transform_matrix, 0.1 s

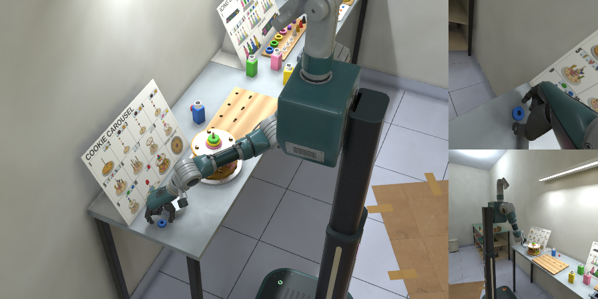R 476 160 21, -3 6 -100, 89 45 0, 29, tips 15 16 124, 15 77 125, 6 44 74, -10 41 66, -21 39 60. Base. Camera -202 1114 1530, 29 -63 -72, -92 -40 -2
matrix: -0.450 0.893 -0.034 0.476 0.891 0.451 0.057 0.160 0.066 -0.004 -0.998 0.021; gripper: 0.029; thumb: 0.015 0.016 0.124; index: 0.015 0.077 0.125; middle: 0.006 0.044 0.074; ring: -0.010 0.041 0.066; little: -0.021 0.039 0.060
base: 0.000 0.000 0.000

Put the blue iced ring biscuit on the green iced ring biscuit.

matrix: -0.449 0.893 -0.032 0.475 0.891 0.450 0.058 0.160 0.067 -0.003 -0.998 0.016; middle: 0.006 0.044 0.075
